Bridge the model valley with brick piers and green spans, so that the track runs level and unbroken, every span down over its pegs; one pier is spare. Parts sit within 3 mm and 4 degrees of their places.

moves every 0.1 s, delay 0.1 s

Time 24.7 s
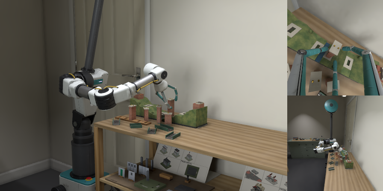C510 R540608826541575551577501436058t500465700i530518700m469518699e448582732

R470493457502480499500
R471497457503479498500
R473501462503480498500
R476502466503482498500
R480506474503485498500
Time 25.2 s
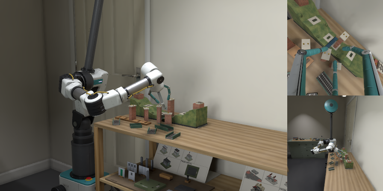C510 R527605809528573562591501458058t500465700i530518700m469518699e436588725

R484509483502489499500
R490512493502493499500
R496511502501496500500
R500508506500498500500
hold
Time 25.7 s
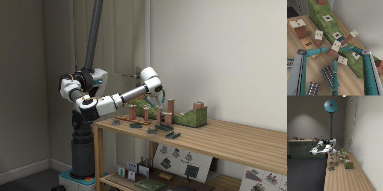C510 R521608802520570569596500473058t500465700i530518700m469518699e431594723

hold
hold
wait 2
R501505507
R502510513
R504516519
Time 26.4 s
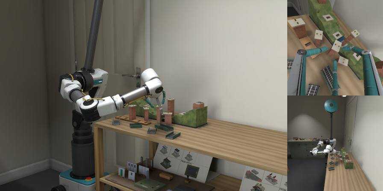C510 R521610803519570569596500473058t500465700i530518700m469518699e432595724

R505517520
R504516517e504507504
R503512514
R501507509
hold
